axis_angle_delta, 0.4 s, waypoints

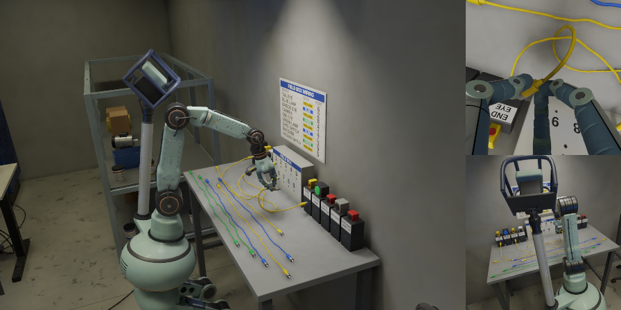R 399 -145 140, 19 -16 -97, 40 91 -7, 6, tips 0 -23 145, 3 0 145, -7 1 147. Base. Camera -449 -1506 937, 41 84 -37, 88 -46 -7

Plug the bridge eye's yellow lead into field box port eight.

position: 2.7 6.6 -2.8; rotation: 0.03 -0.01 1.00 17.3; gripper: 3.5; thumb: 0.0 2.8 -1.6; index: -3.4 -1.9 -3.5; middle: 3.8 -1.9 -3.8
base: 0.1 0.0 0.0
